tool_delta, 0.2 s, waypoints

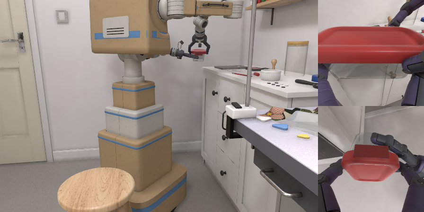R 261 60 1678, 7 76 65, -99 -3 13, 91, tips 0 -55 146, 0 52 147. L 259 94 1725, 97 21 -14, -15 0 -99, 126, tips 0 79 143, 0 -82 141. Camera 979, 0 24 97, 100 2 0

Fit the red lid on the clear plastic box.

R509501509501501499485t500528498i500462495 L504501500500501500500t500477507i500540510
